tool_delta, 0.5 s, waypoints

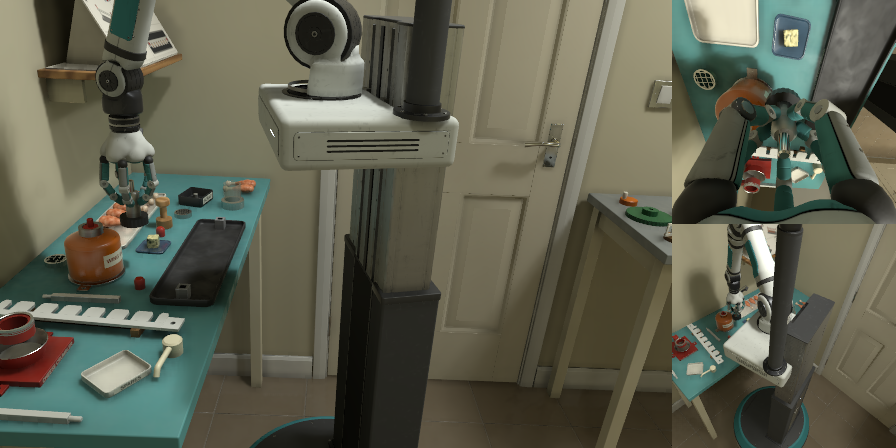R -419 425 1079, 0 100 0, 67 0 -74, 24, tips 0 -20 145, 19 -6 146, 12 16 146, -12 16 145, -19 -6 145. Base. Camera 591, 2 40 92, 100 -5 0

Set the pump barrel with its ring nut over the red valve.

R421485455500500444485t500519489i474509483m484476481r515480485l525508483 B500500500
